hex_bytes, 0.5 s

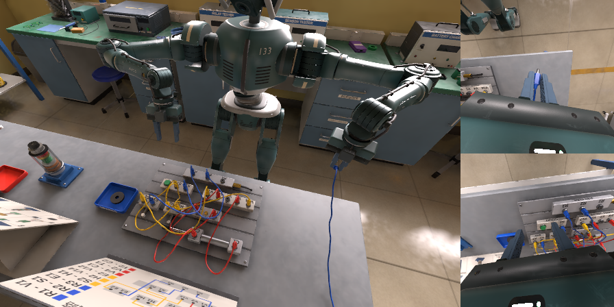R -222 546 570, -2 95 -31, 99 -2 -14, 56. L 334 506 413, 5 99 11, 84 2 -54, 13. Base. Camera 710, 1 74 67, 100 -1 0

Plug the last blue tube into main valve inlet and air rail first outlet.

7A7D6D90A70F6DD6307CB85B6024347ED38F853FFF800800800
